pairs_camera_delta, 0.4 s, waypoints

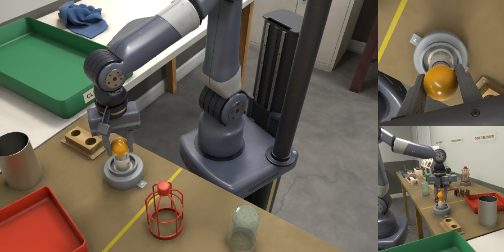R -169 55 855, 0 75 66, -96 18 -20, 41. Camera 705, 0 -75 -66

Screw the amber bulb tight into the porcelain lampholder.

position x=+0 y=+1 z=+1 rotation rx=-0.3 ry=+34.2 rz=+30.4 grip=-6
